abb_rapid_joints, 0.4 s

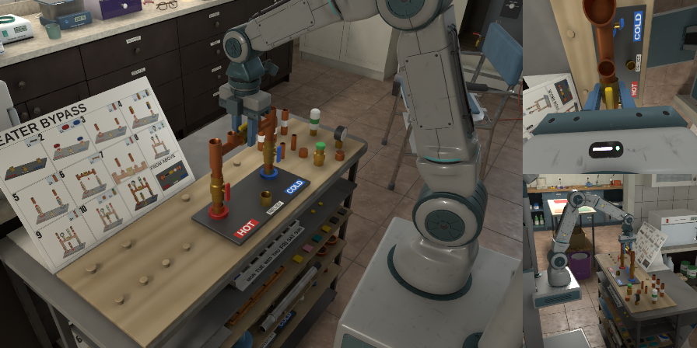R joints -2 16 -6 105 2 59 -89, 523 -28 186, 1 -1 -100, -99 10 -1, 31. Torso joints 430. Base. Camera 55 705 696, 41 -71 -58, -86 -51 2
MoveAbsJ [-1.7,16.1,-6.1,104.5,1.6,59.0,-89.2], vmax, fine, tool0;
g_MoveTo 30.6;
Set_torso [429.7];
Set_base [0.0,0.0,0.0];

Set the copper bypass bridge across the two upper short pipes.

MoveAbsJ [-1.7,16.5,-6.0,105.0,1.7,58.1,-89.2], vmax, fine, tool0;
g_MoveTo 20.5;
